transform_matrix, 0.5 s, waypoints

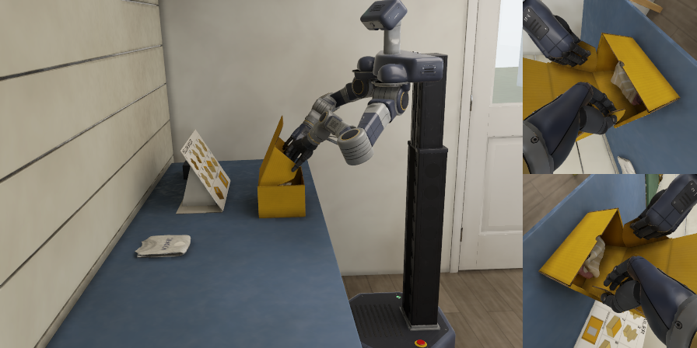R 417 -111 189, 59 -29 -76, 23 95 -19, 13, tips 15 31 124, 21 60 125, 4 59 125, -13 57 121, -28 56 109. L 418 96 189, 59 28 -76, -22 96 19, 0, tips 15 -41 123, 21 -56 125, 4 -55 124, -13 -53 121, -27 -54 109. Base. Camera 497 1955 728, 2 -96 -29, -100 -1 -4
right matrix: -0.777 0.231 0.586 0.417 0.064 0.955 -0.291 -0.111 -0.627 -0.189 -0.756 0.189; gripper: 0.013; thumb: 0.015 0.031 0.124; index: 0.021 0.060 0.125; middle: 0.004 0.059 0.125; ring: -0.013 0.057 0.121; little: -0.028 0.056 0.109
left matrix: -0.775 -0.224 0.591 0.418 -0.060 0.957 0.284 0.096 -0.629 0.185 -0.755 0.189; gripper: 0.000; thumb: 0.015 -0.041 0.123; index: 0.021 -0.056 0.125; middle: 0.004 -0.055 0.124; ring: -0.013 -0.053 0.121; little: -0.027 -0.054 0.109
base: 0.000 0.000 0.000

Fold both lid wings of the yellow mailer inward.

right matrix: -0.776 0.231 0.586 0.417 0.064 0.955 -0.291 -0.112 -0.627 -0.188 -0.756 0.189; gripper: 0.024; thumb: 0.015 0.026 0.124; index: 0.021 0.065 0.125; middle: 0.004 0.065 0.126; ring: -0.013 0.065 0.121; little: -0.028 0.068 0.109
left matrix: -0.776 -0.224 0.590 0.418 -0.060 0.957 0.285 0.096 -0.628 0.186 -0.755 0.189; thumb: 0.015 -0.050 0.120; index: 0.021 -0.051 0.124; ring: -0.013 -0.052 0.121
